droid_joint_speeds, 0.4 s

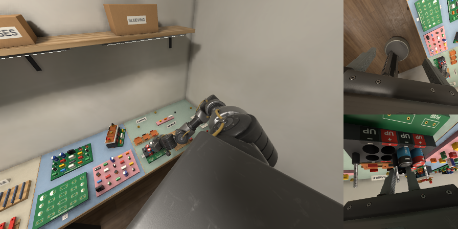R joints 41 58 -101 108 19 -44 76, 487 -332 85, 71 9 -70, -13 99 0, 25. L joints 152 36 -129 120 -69 42 -166, 420 290 559, 0 0 -100, 50 -87 0, 110. Torso joints 926. Base. Head -52 44. Camera 101 -65 806, 44 -57 -69, -79 -61 0

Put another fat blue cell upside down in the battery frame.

[0.06, 0.00, -0.08, 0.01, 0.02, -0.01, 0.03, 0.64, 0.00, 0.00, 0.00, 0.00, 0.00, 0.01, 0.00, 0.00, -0.002, 0.000, 0.000, 0.000, 0.00, 0.00]
